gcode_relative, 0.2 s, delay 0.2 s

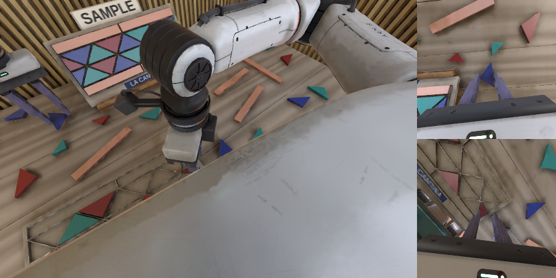R 283 -92 905, 0 0 -100, 76 -65 0, 34. L 622 187 897, 0 1 -100, -20 98 0, 40. Base. Camera 128 -35 1269, 44 -27 -86, -52 -86 0

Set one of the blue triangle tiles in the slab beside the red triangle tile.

T1 G91 G1 X34.5 Y-42.1 Z2.9 A0.2 B0.1 C8.2 S41.0
T2 G91 G1 X-47.8 Y-13.3 Z3.7 A0.2 B0.0 C12.2 S30.9
